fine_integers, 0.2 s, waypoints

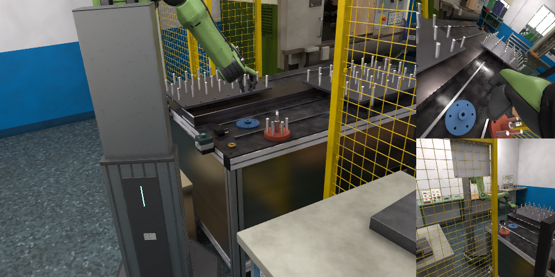R 446 -424 194, 1 3 -100, 50 -86 -2, 24, tips 15 27 124, 24 66 126, 6 66 125, -10 40 66. Base. Camera -1259 -327 747, 90 6 -43, 3 -100 -7
44569,-42438,19377,-30056,-8106,-288,2400,1518,2729,12421,2371,6632,12555,637,6627,12534,-984,4029,6598,0,0,0

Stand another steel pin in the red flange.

48991,-37149,19346,-28522,-12918,-305,2420,1530,2708,12424,2371,6569,12555,636,6632,12531,-982,4029,6608,-4,0,-1
